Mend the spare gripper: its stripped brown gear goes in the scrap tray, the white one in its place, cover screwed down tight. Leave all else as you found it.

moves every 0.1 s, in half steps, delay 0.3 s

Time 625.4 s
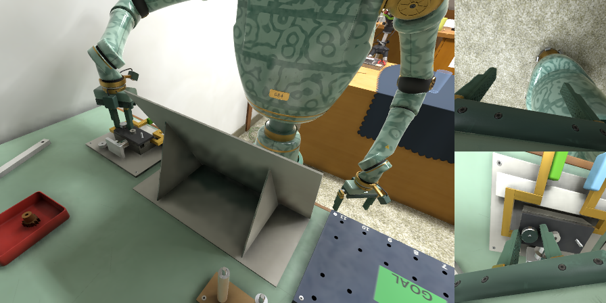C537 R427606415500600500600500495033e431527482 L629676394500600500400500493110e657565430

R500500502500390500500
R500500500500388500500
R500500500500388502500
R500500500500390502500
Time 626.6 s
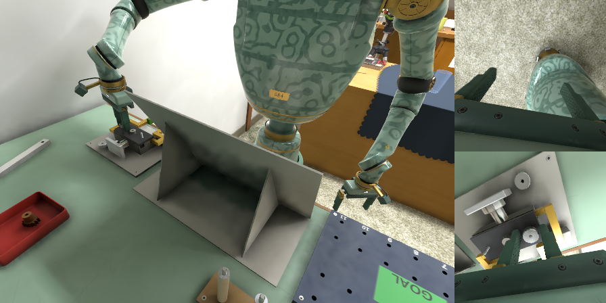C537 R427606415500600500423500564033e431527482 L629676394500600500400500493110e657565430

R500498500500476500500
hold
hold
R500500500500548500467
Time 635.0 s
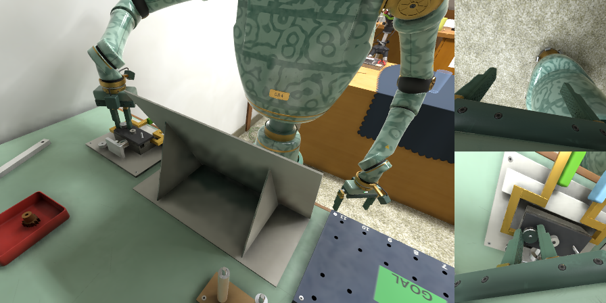C537 R427607415500600500600500490025e431527482 L630676394500600500400500493110e657565430

R500500498498610498500
R500500498498610500500
R498500498498612500500
R498500498498612500500
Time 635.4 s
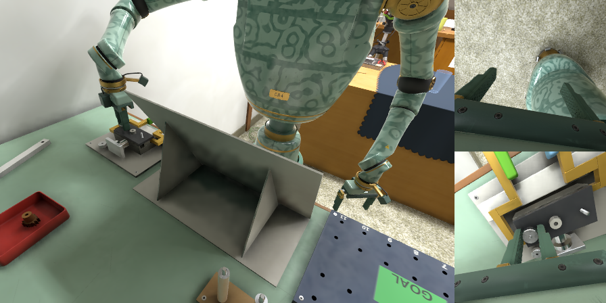C537 R427607415500600500560501420025e431527482 L630676394500600500400500493110e657565430

R498500500498610500500
R498500500498602500500
R498500500498564500500
R500500500498524500500
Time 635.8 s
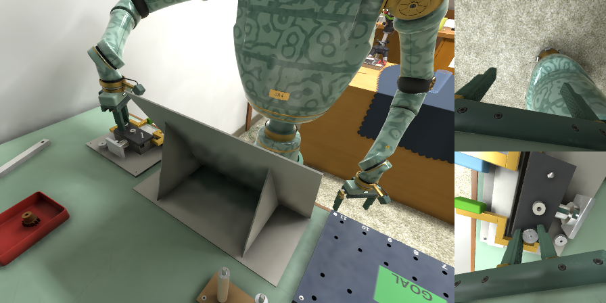C537 R427607415500600501480501402025e431527482 L630676394500600500400500493110e657565430

hold
hold
R500500500500454502510
R498500500500406502509
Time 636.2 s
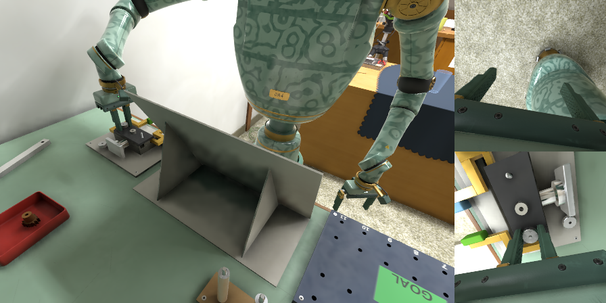C537 R427607415500600500436500423025e431527482 L630676394500600500400500493110e657565430

R500500500500390500500
R500500500500390500500
R500498500500388500500
R500498500500388500500
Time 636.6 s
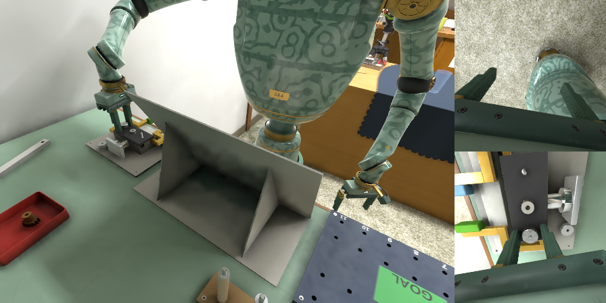C537 R427607415500600500465500406034e431527482 L629676394500600500400500493110e657565430

R500498502500390500500
R500500500500390500500
R500500500500390500500
R502500500500390502500
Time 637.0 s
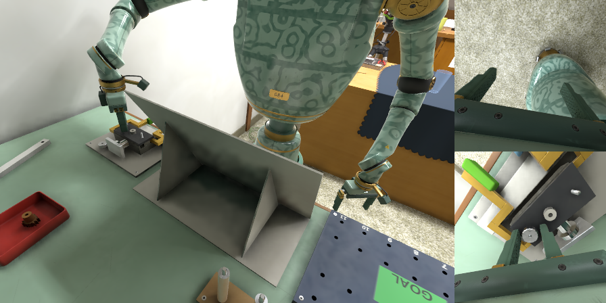C537 R427607415500600500546500411034e431527482 L629676394500600500400500493110e657565430

R500500500500390502500
R500500500500388500500
R500500502502388500500
R500498502500390502500
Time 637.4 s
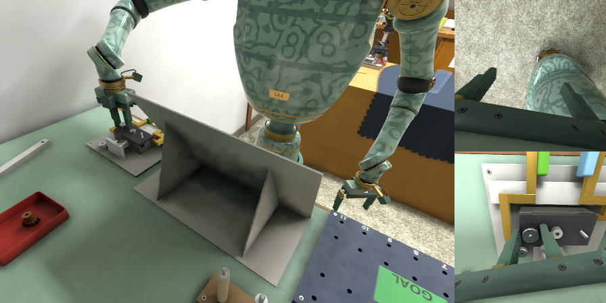C537 R427607415500600500597500474034e431527483 L629676394500600500400500493110e657565430

R500498500500390502500
R500500500500390500500
R500500500500390500500
R500500500500388502500
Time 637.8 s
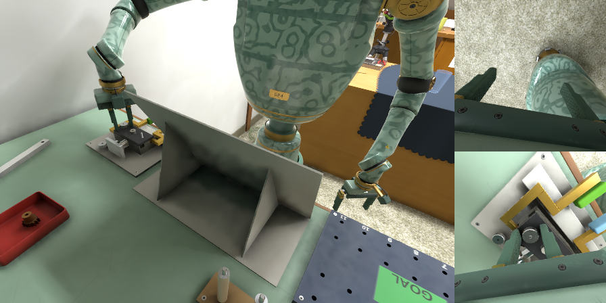C537 R427607415500600500584500554034e431527483 L629676394500600500400500493110e657565430

R500498500500388502500
R502498500500390500500
R500500500500390500500
R500500500500390502500
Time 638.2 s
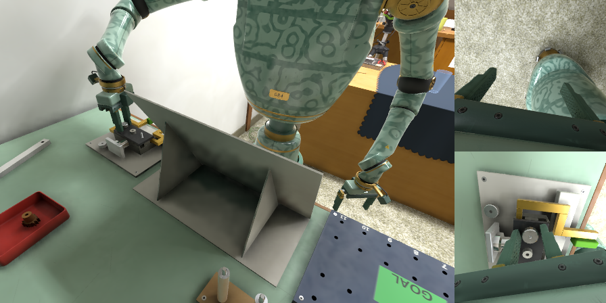C537 R427607415500600500505500600034e431527483 L629676394500600500400500493110e657565430

R500500500500390502500
R500498500500390500500
R500498500500390500500
R500500500500396500500
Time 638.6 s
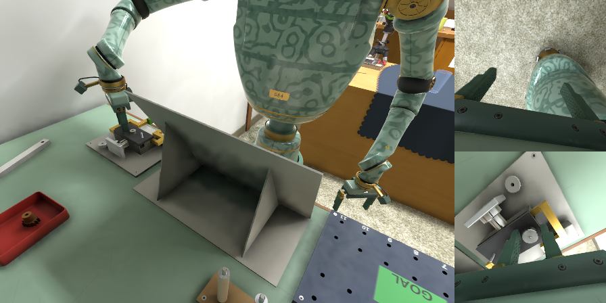C537 R427607415500600500438500578034e432527483 L629676394500600500400500493110e657565430

R500500500500434500500
hold
hold
hold
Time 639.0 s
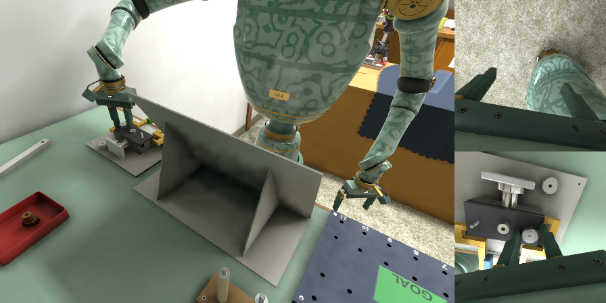C537 R427607415500600500400500509034e432528483 L629676394500600500400500493110e657565430

R500500502500546500466
R502500502500592500500
R502500500500610500500
R500500500500612500500
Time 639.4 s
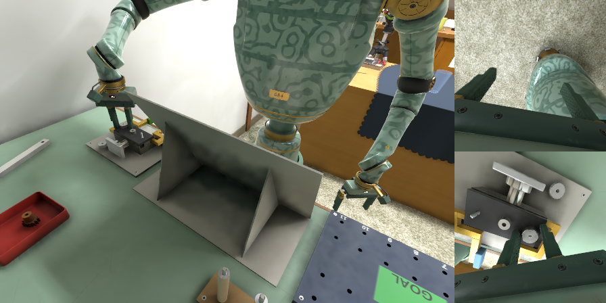C537 R427607415500600500400500499034e432528483 L629676394500600500400500493110e657565430

R500500500500612500500
R500500500500610500500
R500500500500610500500
R500500500500610498500
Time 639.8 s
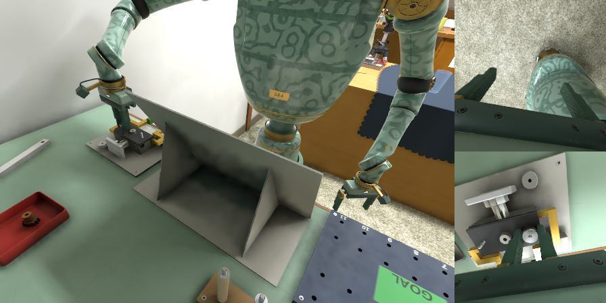C537 R427607415500600500426500568025e432527483 L629676394500600500400500493110e657565430

R500500500500610498500
R500500500500612500500
R500500500500612500500
R500500500500610500500
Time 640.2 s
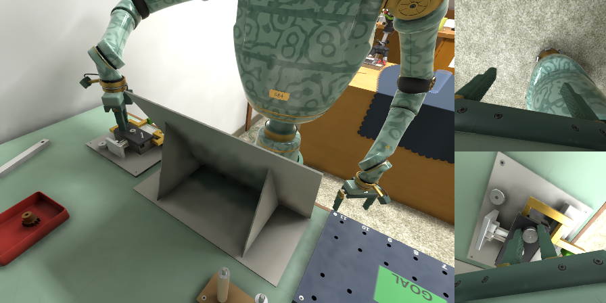C537 R427607415500600500500500600025e431527483 L629676394500600500400500493110e657565430

R500500500498610500500
R500500500498612500500
R500500500498612500500
R500500500500610500500
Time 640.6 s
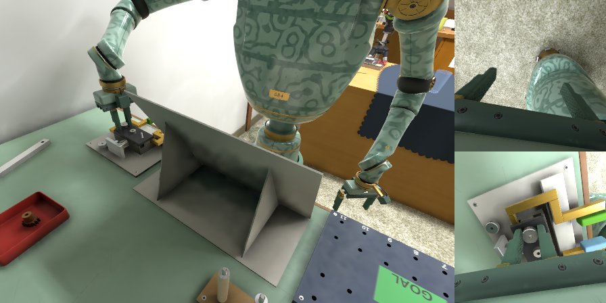C537 R427607415500600500574500567025e431527482 L629676394500600500400500493110e657565430

R500500500500610498500
R500500500498610498500
R500500500498610500500
R500500500498612500500
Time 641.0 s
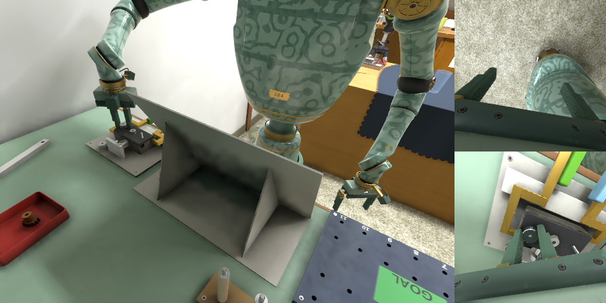C537 R427607415500600500600501490025e431527482 L629676394500600500400500493110e657565430

R500500500498612498500
R500500500498610498500
R500500500498610500500
R500500500498612500500
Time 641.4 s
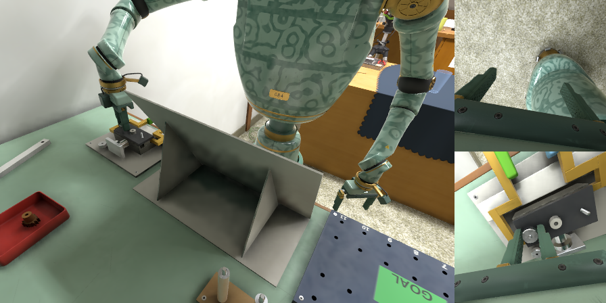C537 R427607415499600500559501420025e431527482 L629676394500600500400500493110e657565430

R500500500498612500500
R500500500498602500500
R500500500498564500500
R500500500498524500500
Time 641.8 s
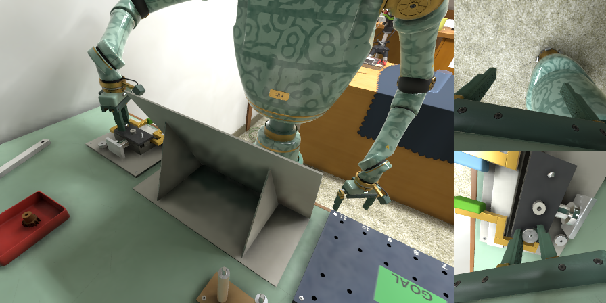C537 R427607415500600500470500405025e431527482 L629676394500600500400500493110e657565430

hold
hold
R500500500500454500510
R500500500500406500509
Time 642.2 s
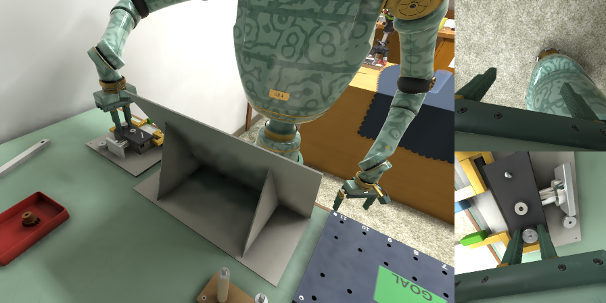C537 R427607415500600500436500423025e431527482 L629676394500600500400500493110e657565430

R500500500498390500500
R500498500498390500500
R500498500500390502500
R500498502500388502500
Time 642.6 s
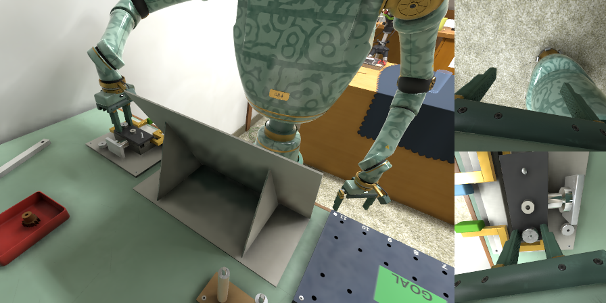C537 R427607415500600500465500406034e431527482 L629676394500600500400500493110e657565430

R500500502502388500500
R500500500502390500500
R500500500500390500500
R502500500500388500500
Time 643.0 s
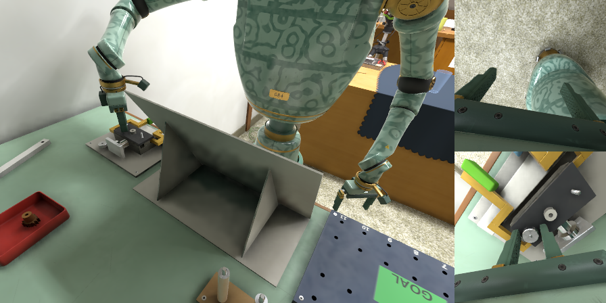C537 R427607415500600499546500411034e431527483 L629676394500600500400500493110e657565430

R502498500500390502500
R500498500500390502500
R500500500500390500500
R500500500500390500500
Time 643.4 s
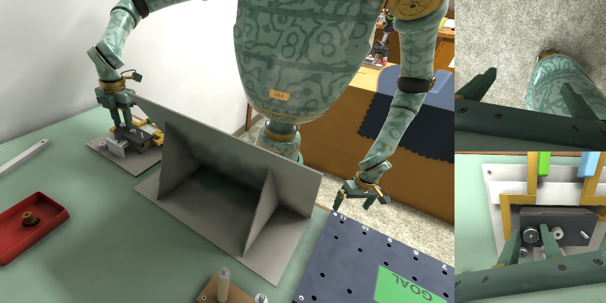C537 R427607415500600500597500475034e431527483 L629676394500600500400500493110e657565430

R500500500500388502500
R500498500500388502500
R500498500500390500500
R500500500500390500500
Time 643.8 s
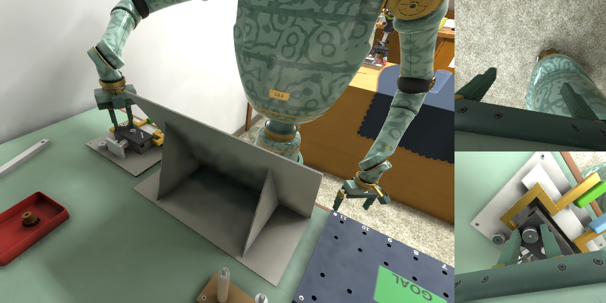C537 R427607415500600500584500554034e431527483 L629676394500600500400500493110e657565430

R500500500500390502500
R500500500500390502500
R500500502500388502500
R500500502500388500500
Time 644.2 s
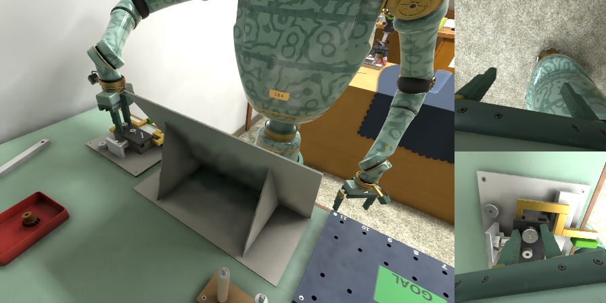C537 R427607415500600500516500599034e431527483 L629676394500600500400500493110e657565430

R500498500500390500500
R500498500500390502500
R500500500500390502500
R500500500500396500500
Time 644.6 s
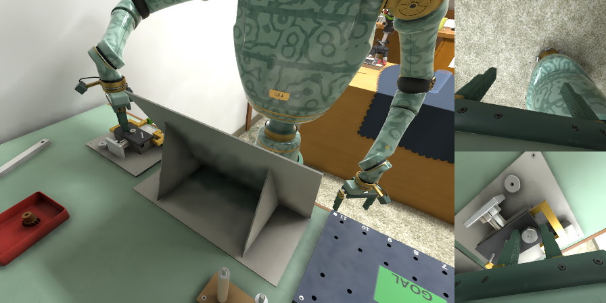C537 R427607415500600500438500578034e432527483 L629676394500600500400500493110e657565430

R500500500500436500500
R500500500500478500500
hold
R502498500500500500500
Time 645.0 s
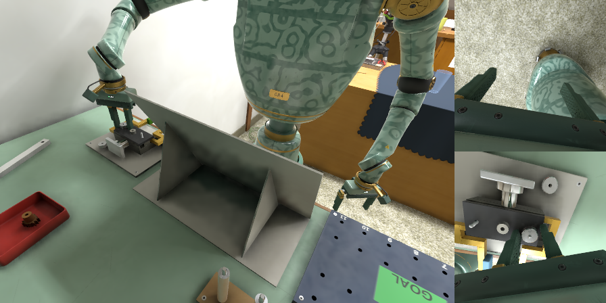C537 R427607415500600500400500503034e432528483 L629676394500600500400500493110e657565430

hold
R500498500500508500466
R500500500500544500500
R500500500500582500500
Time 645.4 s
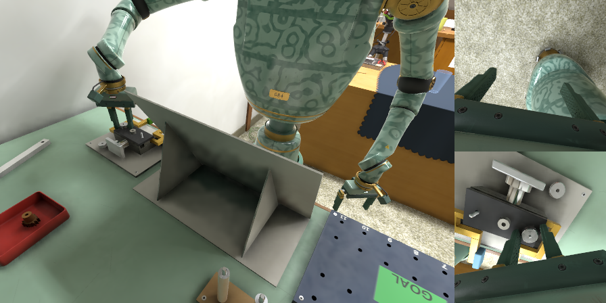C537 R427607415500600500400500499034e432528483 L629676394500600500400500493110e657565430

R500500500500600500500
R500500500500604500500
R500500500500604498500
R500500500500604498500
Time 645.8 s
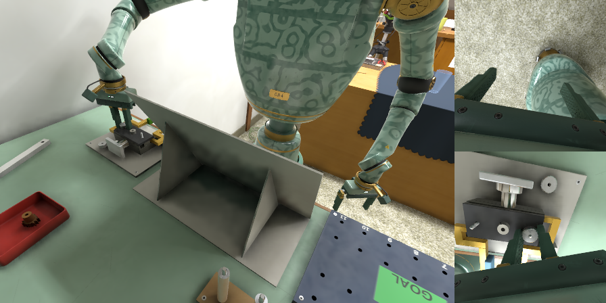C537 R427607415500600500405500530025e432528483 L630676394500600500400500493110e657565430

R498500500498604500500
R498500502498604500500
R498500502498604500500
R498500502500604500500
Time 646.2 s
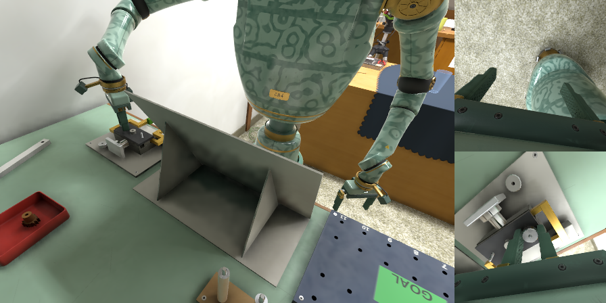C537 R427607415500600500453500588025e432528483 L630676394500600500400500493110e657565430

R498500502500606500500
R498500502500606500500
R498500502498604500500
R498500502498600500500
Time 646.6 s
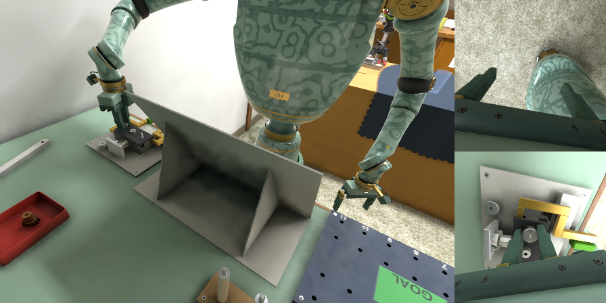C537 R427607415500600500529500596025e431527483 L630676394500600500400500493110e657565430

R500500502500584500500
R500500502500566500500
R500500502500556500500
R500500502500554498500
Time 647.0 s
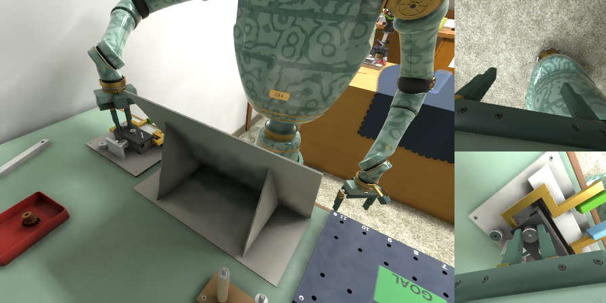C537 R427607415500600500588500548025e431527483 L630676394500600500400500493110e657565430

R500498502500554498500
R500498502500554500500
R500498502500554500500
R500498502500554500500
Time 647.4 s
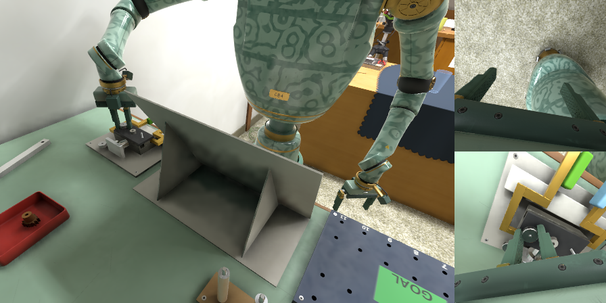C537 R427607415500600500600500504025e431527483 L629676394500600500400500493110e657565430

R500498502500554500500
R500498502500554498500
R500498502498554498500
R500498502498554500500
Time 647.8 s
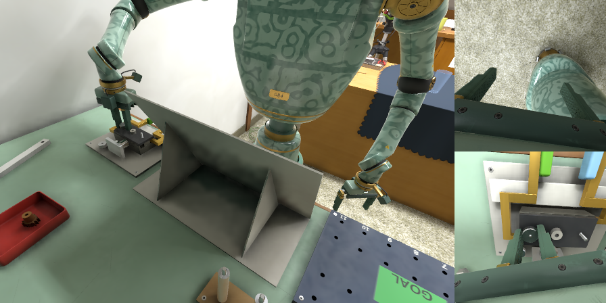C537 R427607415499600500593501463025e431527482 L629676394500600500400500493110e657565430

R500498502500554500500
R500498502500554500500
R500498502500554500500
R500498502500554500500
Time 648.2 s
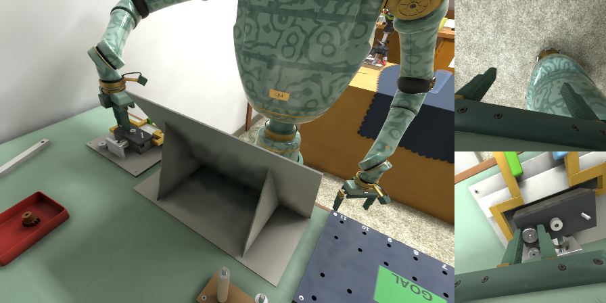C537 R427607415500600500571500429025e431527483 L629676394500600500400500493110e657565430

R500498502500554500500
R500498502500554498500
R500498502498554498500
R500498502498554500500
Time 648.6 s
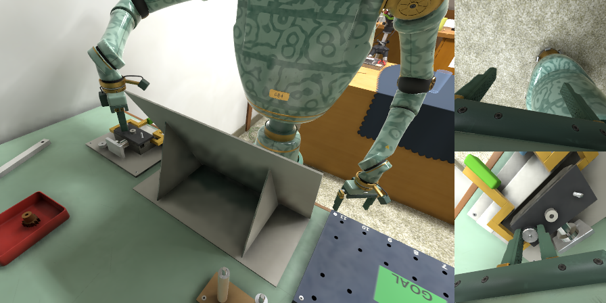C537 R427607415499600500537500407025e431527482 L629676394500600500400500493110e657565430

R500498502500556500500
R500498502500556500500
R500498502500554500500
R500498502500552500500
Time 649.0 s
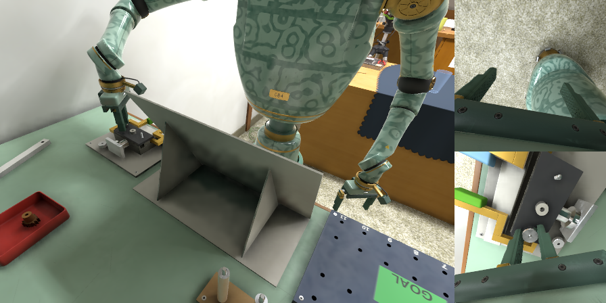C537 R427607415500600500497500400025e431527483 L629676394500600500400500493110e657565430

R500498502500540500500
R500500500500492500500
hold
hold
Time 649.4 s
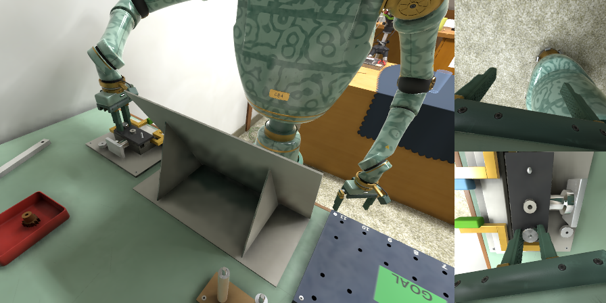C537 R427607415500600500458500409025e431527483 L629676394500600500400500493110e657565430

hold
hold
R502500500500514500500
R502500500500530500500
R502500500500538500500
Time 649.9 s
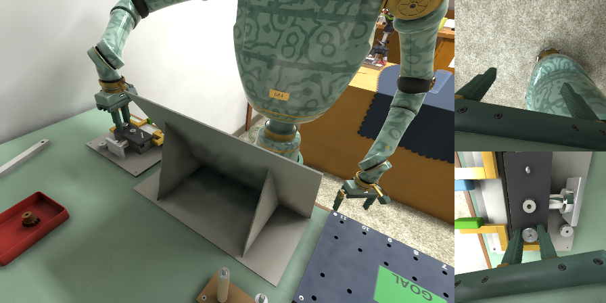C537 R427607415500600500460500408024e431527482 L629676394500600500400500493110e657565430

R502500500500538500500
R502500500500540500500
R500500500500538500500
R500500500500524500500
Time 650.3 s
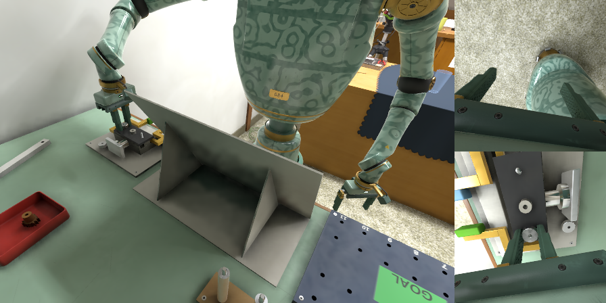C537 R427607415500600500443500418024e431527482 L629676394500600500400500493110e657565430

hold
hold
R500498500500502500511
R500494502
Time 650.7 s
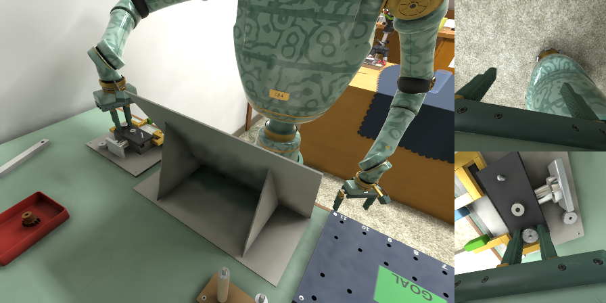C537 R427607415500600500428500431025e431527482 L629676394500600500400500493110e657565430

R500480502498500500500
R498468500498496500500
R496468498500480500500
R494476494502462500500
